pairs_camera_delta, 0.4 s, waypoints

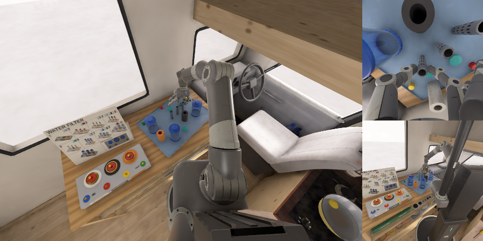R 16 -153 1058, 0 55 84, -100 2 -1, 22, tips 0 -24 176, 30 124 157, 0 21 178, -30 121 160. Base. Camera 898, 0 -55 -84

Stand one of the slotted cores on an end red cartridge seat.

position x=+0 y=-10 z=-16 grip=-18 thumb thumb_x=+0 thumb_y=+9 thumb_z=-3 index index_x=+0 index_y=-7 index_z=+6 middle middle_x=+0 middle_y=-15 middle_z=-5 ring ring_x=+0 ring_y=-3 ring_z=+3 | base forward=+0 left=+0 turn_left=+0.0
